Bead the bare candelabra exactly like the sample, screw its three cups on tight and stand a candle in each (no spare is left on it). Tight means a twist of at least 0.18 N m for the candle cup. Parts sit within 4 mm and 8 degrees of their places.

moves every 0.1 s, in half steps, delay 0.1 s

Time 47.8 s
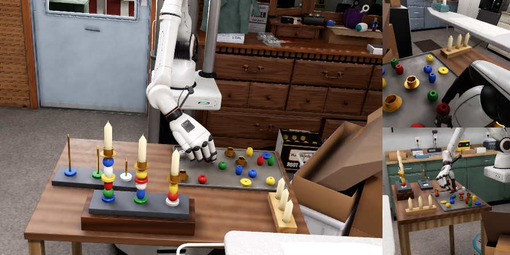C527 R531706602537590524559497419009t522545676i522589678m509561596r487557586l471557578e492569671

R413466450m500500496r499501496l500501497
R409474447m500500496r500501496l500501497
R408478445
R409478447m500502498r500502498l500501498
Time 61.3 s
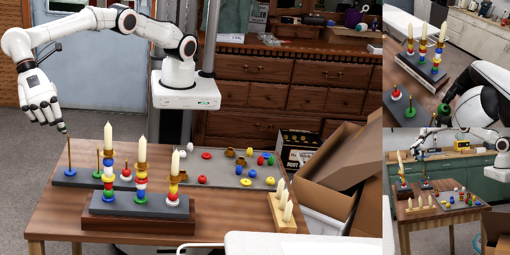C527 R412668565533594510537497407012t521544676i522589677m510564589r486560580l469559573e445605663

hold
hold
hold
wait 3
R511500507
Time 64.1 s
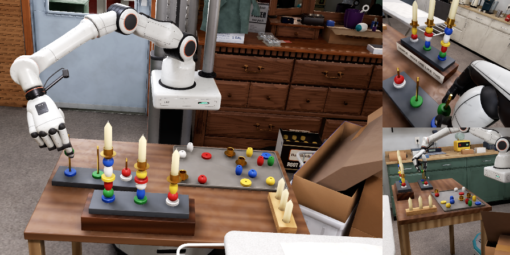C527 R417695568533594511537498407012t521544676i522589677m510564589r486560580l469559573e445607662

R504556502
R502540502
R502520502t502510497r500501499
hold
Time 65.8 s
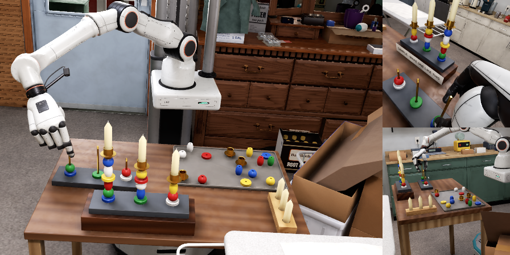C527 R418680568532594509536497407020t521538676i522596678m509563596r486558587l469556578e447600664

R543420509500498500500m499501505r500500503l500500504
R579454515500494500500m500502505l500501504
R602488520500494500500m500500503r500500503l501500503
R606510520500494502500m500500503r500500503l501500502
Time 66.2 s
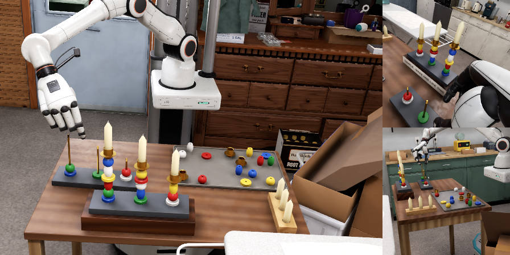C527 R432673570531594510539497408021t522537676i522596678m509563602r486558590l469556583e457585669

R608522522500492502500r500500503l501499502
R606522522m500500502
R604522522500494500500m500499502r500499502
R604522522500494502500
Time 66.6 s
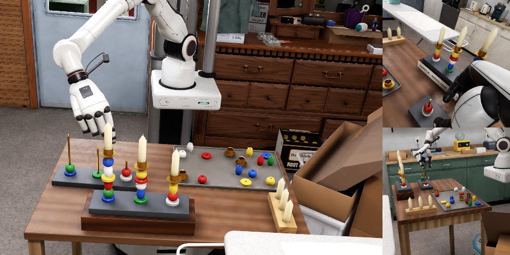C527 R458679575529595511543497410020t522537676i522596678m509562605r486557593l470555585e468575672

R606522522498494502500
R606520522498494502500
R604522522498494502500
R606522522498494500500
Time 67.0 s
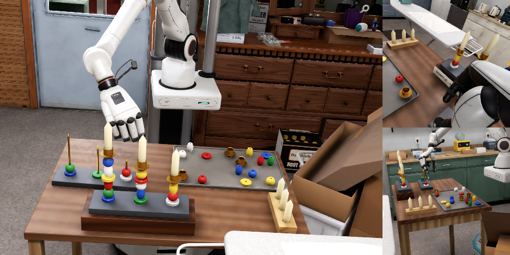C527 R479684579527596511547497412020t522537676i522596678m509562605r486557594l470555585e478569676

R604522522500494500500
R604522522500494500500
R604522520498494502500
R606524522498494502500
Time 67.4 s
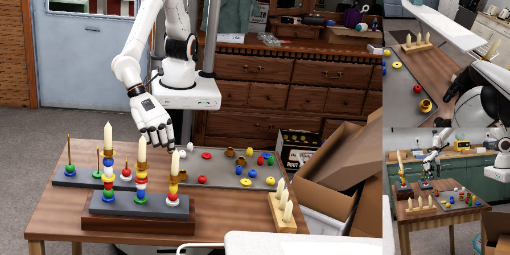C527 R502690583525596512551498414020t522537676i522596678m509562605r486557594l470555585e487566677

R604522522498494500500
R604522522498496500500
R604522520498496500500
R604522520496494500500
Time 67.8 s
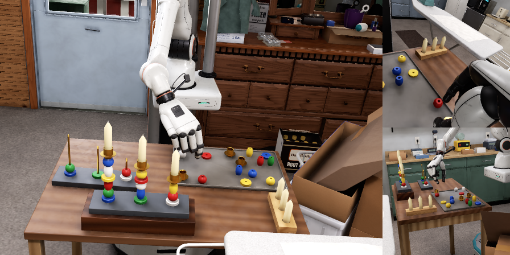C527 R528696588523596513555498416020t522537676i522596678m509562605r486557594l470555585e496564678

R606524522496494502500
R606524522498494502500
R604522522498494500500
R598520519496496500500
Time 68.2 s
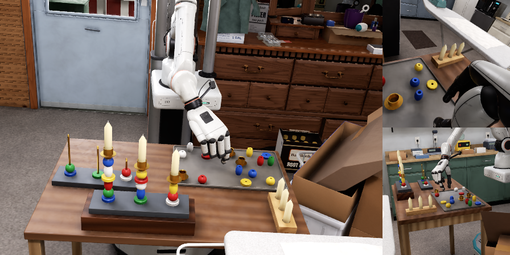C527 R548701592521597513558498419020t522537676i522596678m509562605r486557594l470555585e505565676

R579516515
R557510513498498498500
R526504505498498498500
R506498501
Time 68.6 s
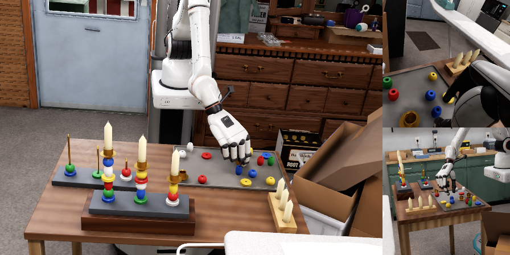C527 R561704594520597512560498420020t522537676i522596678m509562605r486557594l470555585e510566675

hold
hold
hold
hold
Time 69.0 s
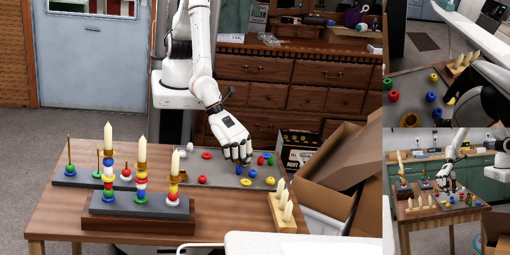C527 R561704594521597512560497420020t522537676i522596678m509562605r486557594l470555585e510566675

R498500502
R496500502
hold
hold
hold
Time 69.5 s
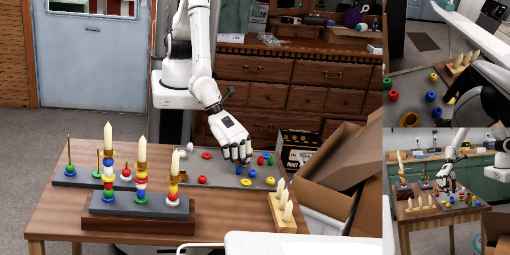C527 R561704594521597512560497420020t522537676i522596678m509562605r486557594l470555585e510566675

R506516503
R514536502
R512542501
R504534502
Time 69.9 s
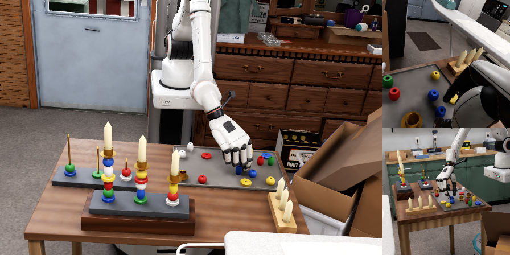C527 R563711594521597513560498420020t522537676i522596678m509562605r486557594l470555585e512570671

R498518502
R498504502
hold
hold
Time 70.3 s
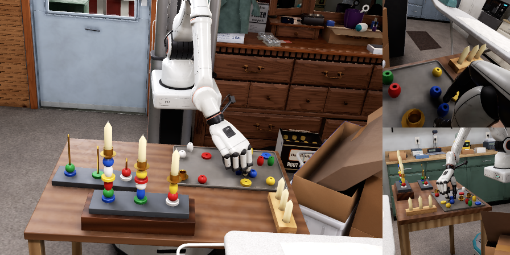C527 R563713594521597512560497420020t522537676i522596678m509562605r486557594l470555585e512571669

Rt499501500i499498500
Rt500503500i500496500
hold
Rt500503500i500495500
Rt500502500i500496500
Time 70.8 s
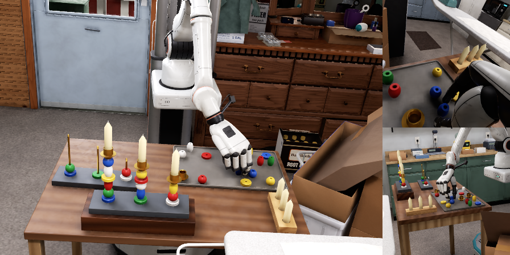C527 R563713594521597512560497420015t522540676i522593678m509562605r486557594l470555585e512571669

Rt500502501i500496500
Rt500502501i500495500
Rt500503500i500495500
Rt499505500i500495500
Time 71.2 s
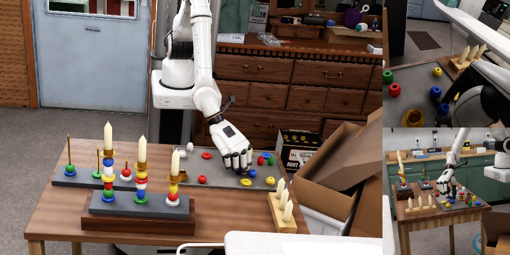C527 R563713594521597512560497420011t522542677i522587678m509562605r486557594l470555585e512571669

Rt500502500i500499500
Rt500504499i500496499m500500499r500500499l500501499
Rt501508497i501492497m500500496r500501496l500501497
R498496502t501512496i502488496m500499495r500500496l501501496
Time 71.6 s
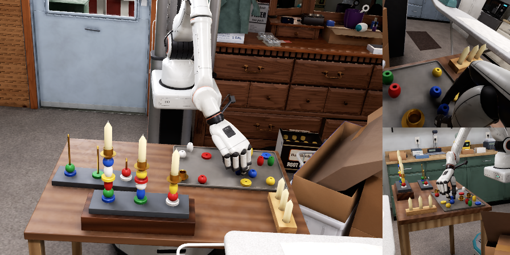C527 R563713594521597512560497420009t521544677i522586678m509562604r486557592l470556584e512571669

R488476499t501511497m500500495r500500496l501501496
R472454495500498500500m500500495r500500496l501501496
R443446487500496500500m500500496r500500496
R414452480502494500500t501511497m500500496r500501496l500501497
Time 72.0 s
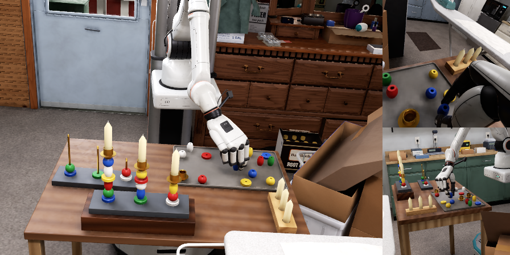C527 R554704592520597512561497421008t521544676i522585678m509562597r486557586l470557578e509567673

R398456474502494498500m500500496r500501496l500501497
R396462474502494498500
R394464476502494500500m500500496r499501496l500501497
R394466476502494500500m500500496l500501497
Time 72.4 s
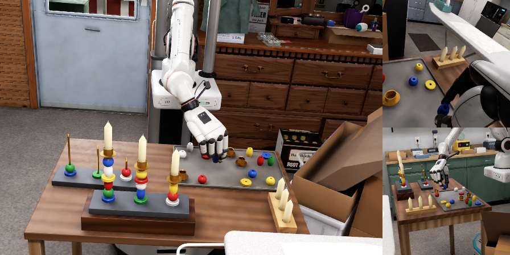C527 R535697587521597513564496423008t521544676i522585678m509562594r486558583l469558575e499566675

R394468476502492500500
R392470476502492502500m500501497r500502498l500501498
R394472476504494502500
R394472476504494500500
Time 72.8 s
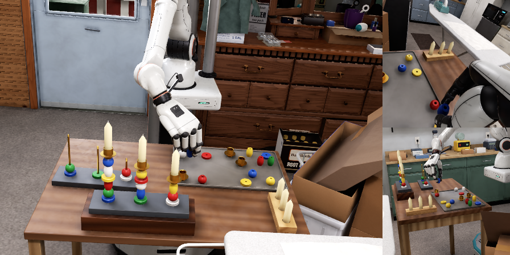C527 R512690581520597514568497427008t521544676i522585678m509563589r486560580l469560572e490568673

R394472476502494500500
R392474476500494500500
R394476476502494502500
R392478476502492502500
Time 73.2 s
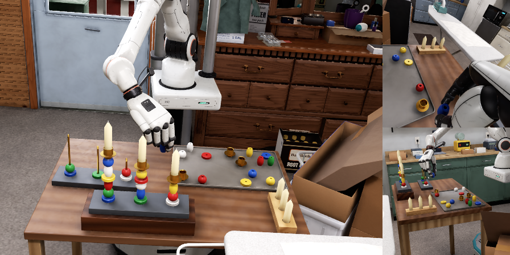C527 R488684576519597515571497430008t521544676i522585678m509563589r486560580l469560572e480573669

R394478476502492500500
R392480476502494500500
R392480474500494500500
R396482476500494500500t502511497i501490497m500501500r499501500
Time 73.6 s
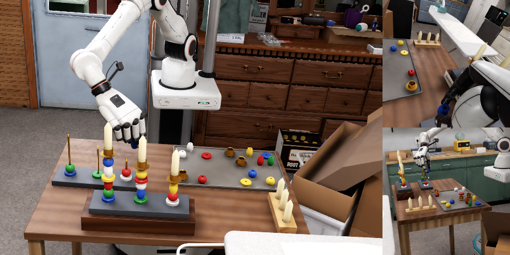C527 R465680570519597516575497434008t521544676i522585678m509563589r486560580l469560572e469583662

R398484476502494502500
R402486477502494502500
R418490481
R441492487500496500500
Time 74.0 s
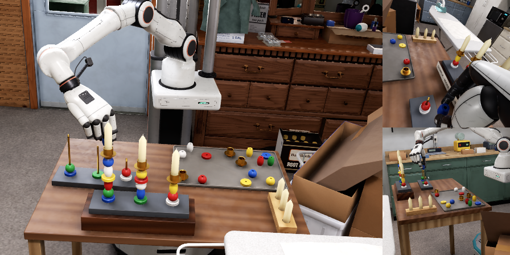C527 R443676565518597518578497437009t522544676i522585678m510564589r485561580l469560572e458600656

R471494493
R490498499
hold
hold
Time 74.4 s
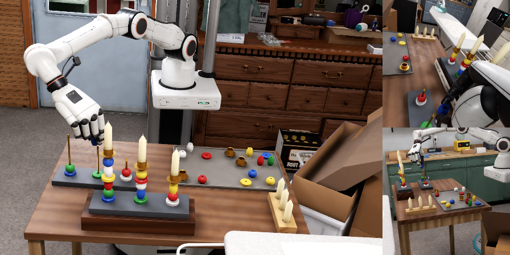C527 R439676564518597518579497438009t522544676i522585678m510564589r485561580l469560572e455605654

hold
hold
R504498502
R506498503
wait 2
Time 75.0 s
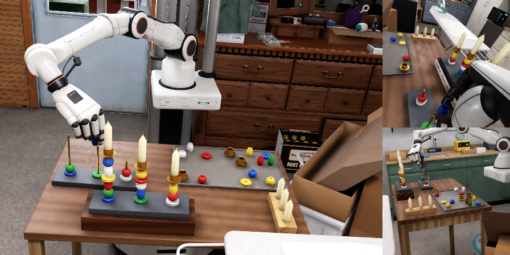C527 R440676564517597518579497438009t522544676i522585678m510564589r485561580l469560572e456605654

hold
R506500515498500500500
R509502525496500500500
R508504521
R503508508
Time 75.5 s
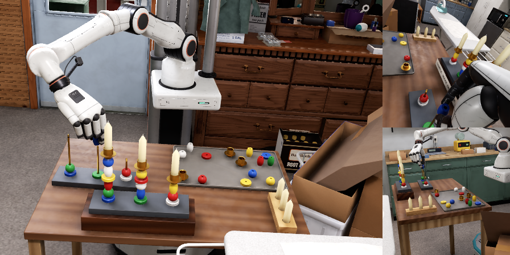C527 R441677567518597516578496438009t522544676i522585678m510564589r485561580l469560572e457599657

R502510502
R502508502
R502506502
R502506502
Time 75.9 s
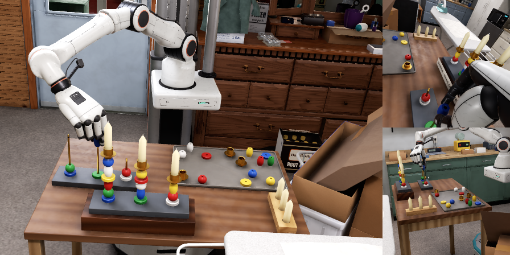C527 R441679567518597516578496438009t522544676i522585678m510564589r485561580l469560572e457600657

R502504502
hold
hold
R502518502500494500500
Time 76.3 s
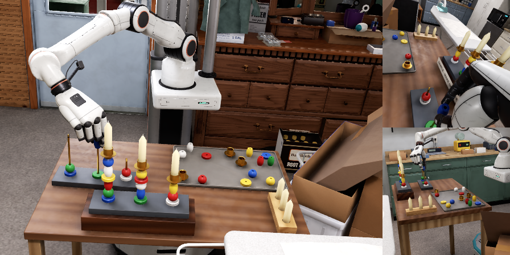C527 R441680567518597516578496438009t522545676i522585678m510564589r485561580l469560572e457600657

R502542502500486500500
R502560500500482500500
R502564502500480500500
R502566502500484500500
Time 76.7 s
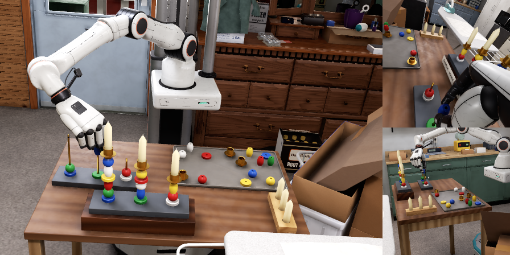C527 R441690567516597518585496447008t523545676i522585678m510564589r485561580l469560572e455610652

R502566502500490502500
R502554502
R502538502
R500520502
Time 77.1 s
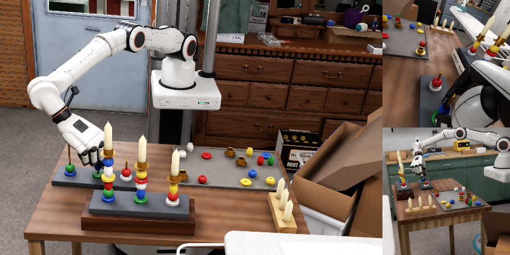C527 R441704567514597519588497453008t523546676i522585678m510564589r485561580l469560572e454618650

hold
hold
R502496502t500507499i501492498
R502494502t500502499i500497499
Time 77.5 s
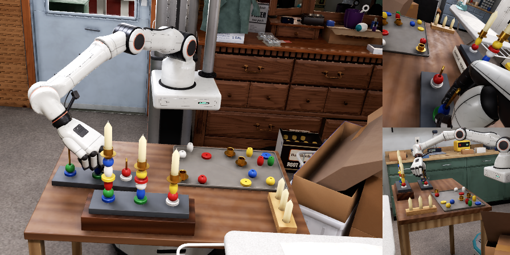C527 R441705567514597519588496452008t523545676i522585678m510564589r485561580l469560572e454618650

Rt500499500i500501500
R500490502t500499500i500501500
R500472502t500498500i500502500
R502446502t500498500i499502500
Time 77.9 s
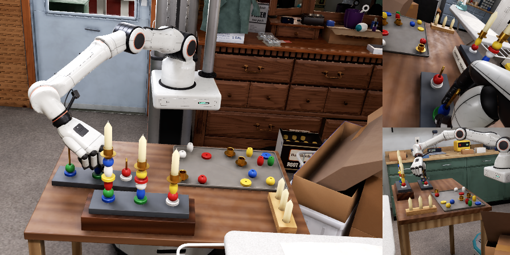C527 R441704567514597519588497452011t522544676i522588678m510564589r485561580l469560572e454617650

R504418502t500494500i499507500m500499502r500499502l500499502
R511404505i500508500m500501505r500498506l500500504
R538420518500498500500i500506500m499500507r500498505l501498505
R567450532502496498500t499498501m500496508r500498509l502497508
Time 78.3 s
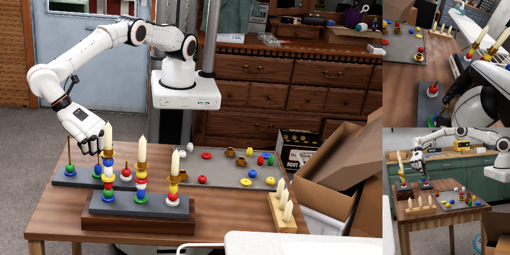C527 R444685569514597518588496453020t522538676i522596678m509564594r485559584l468559576e457604654

R586480540502496498500m499498509l501498505
R594500545502496500500t499499500m500501506r500499507l500500504
R599510548502496500500m500502505r500500503l500500502
R599514548500496498500m500500503r500500503l501499503
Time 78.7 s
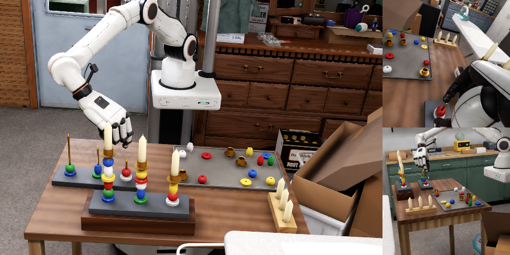C527 R461684577513597519589497455021t521537677i522596678m509562602r486557592l469557582e468586660

R599514548500496498500m500500503
R599514548500496498500m500500502
R599514548500496500500
R597514547500496500500
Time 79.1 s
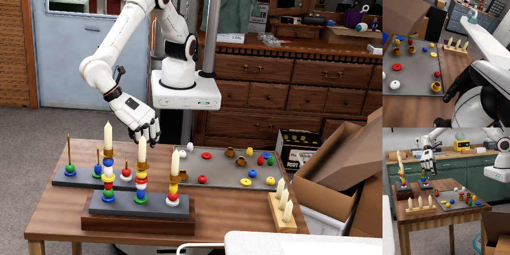C527 R486688588512597520591497458021t521537676i522596678m509562605r486557594l470556584e478576666

R597514547500496498500
R597514547500496498500
R596514545
R597514547500496498500
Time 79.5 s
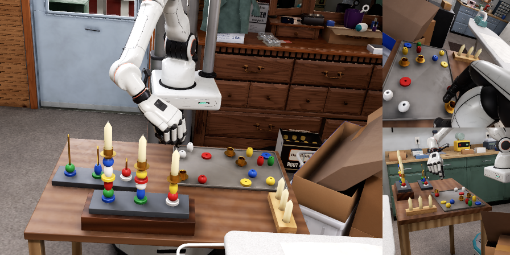C527 R505691597511597520592498460021t521537676i522596678m509562605r486557594l470556584e488569672

R597514547500496498500
R597514547500496498500
R597514547498496498500
R597514547498496498500
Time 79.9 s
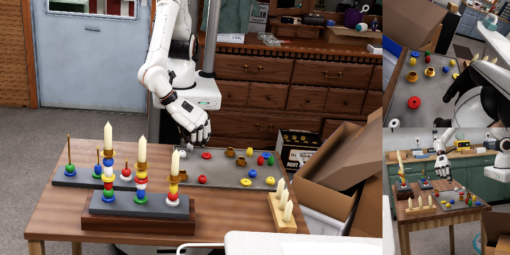C527 R527695607511597521593498463021t521537676i522596678m509562605r486557594l470556584e496565676

R596514545
R596516545500498498500
R597514547500496498500
R597514547498496498500
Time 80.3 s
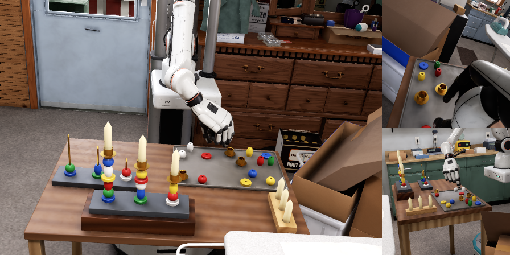C527 R548699617510597522594498465021t521537676i522596678m509562605r486557594l470556584e505564679

R596514545498498498500
R594514545498498498500
R578512537498496496500
R557508529
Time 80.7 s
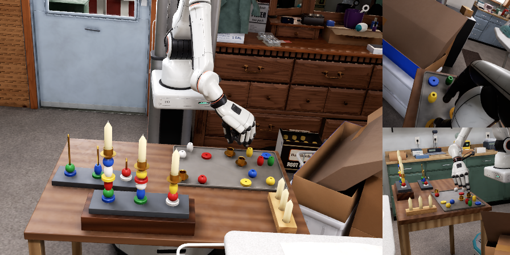C527 R569703627509597522595499468021t521537676i522596678m509562605r486557594l470556584e513564681

R531502514
hold
hold
hold
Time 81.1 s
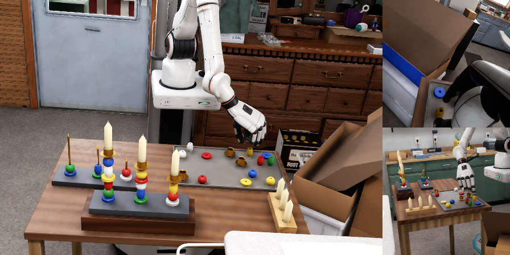C527 R575704629510597522595498469021t521537676i522596678m509562605r486557594l470556584e515564681

R498498500500500500500
R502506500
R510526499
R512542499
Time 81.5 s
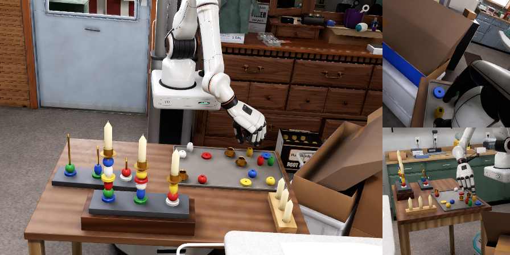C527 R575705629510597522595498469021t521537676i522596678m509562605r486557594l470556584e516565679

R508544501
R502532500500502498500
R500514502
R498502502
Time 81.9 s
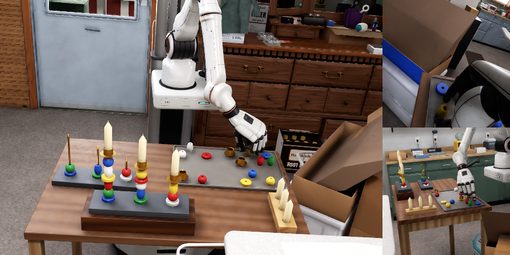C527 R577714629510597523595498468021t521537676i522596678m509562605r486557594l470556584e518569674

hold
hold
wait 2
R496498500
hold
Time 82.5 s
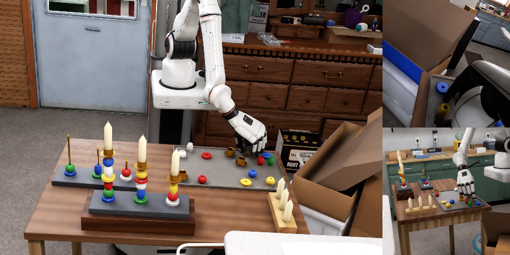C527 R577714629510597522595497468021t521537676i522596678m509562605r486557594l470556584e518569674

hold
hold
R498498502t500504500i500496500
Ri500495500
Ri500495500
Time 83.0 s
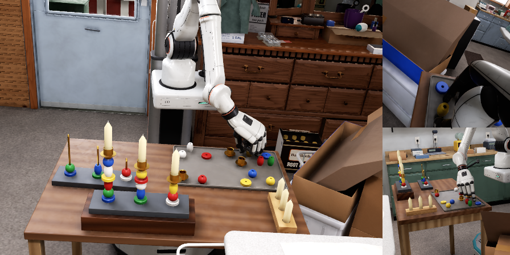C527 R577714628510597522595497468017t521540676i522593678m509562605r486557594l470556584e518569674

Rt500503500i500495500
Rt500503500i500495500
Rt500503500i500494500
Rt500503500i500494500
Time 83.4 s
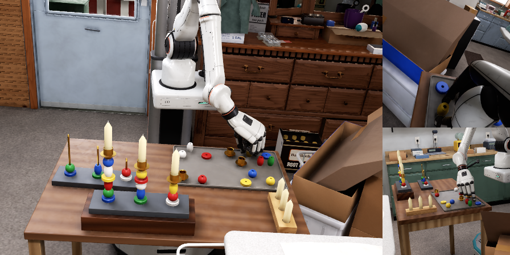C527 R577714628510597522595497468011t521543676i522587678m509562605r486557594l470556584e518569674

Rt500503500i501494500
Rt499500500i500498499
Rt500504499i501495498m500500499r500500498l501500499
Rt501509498i501491497m500499495r500500496l501500496
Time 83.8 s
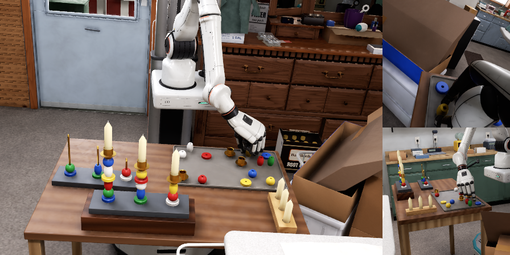C527 R577714628510597522595497468009t521543677i522584678m509562605r486557594l470556584e518569674

Rt502512497i502490497r500500496
R498490502m500500495r500500496l501501496
R494468499t501512497i501490497m500500495r500500496l501501496
R481450490r500501496
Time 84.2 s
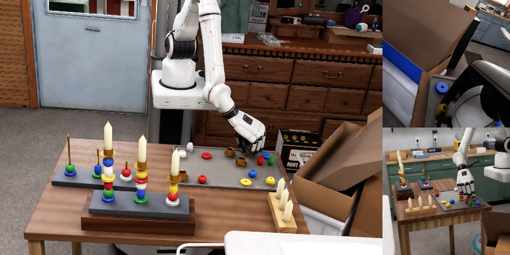C527 R576711628510597522595497468007t521544676i523584678m509562599r486557589l470557579e517567676

R453448474m500500496r500501496l500501497
R426458457i502489497m500500496r500501496l500501497
R413472450
R409482449m500500496r500501496l500501497
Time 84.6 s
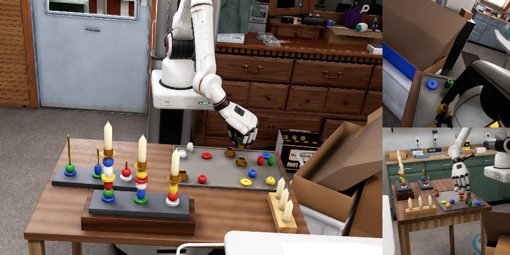C527 R560701619511597522595496468007t521544676i523584678m510562594r486558583l470558575e509565678

R407484447t502511497m500500496
R407484447
R409486449m500501497r499502498l500501499
R409486449
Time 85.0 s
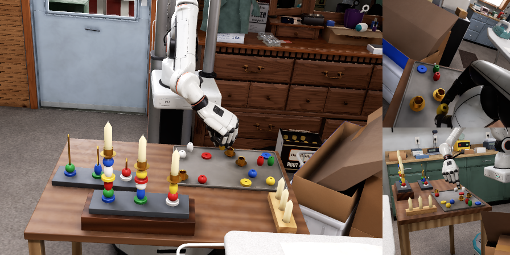C527 R543698609511597522595496468007t522545676i523584678m510563590r486559581l469559573e501567674

R409486449
R409484447
R409486447
R409484447
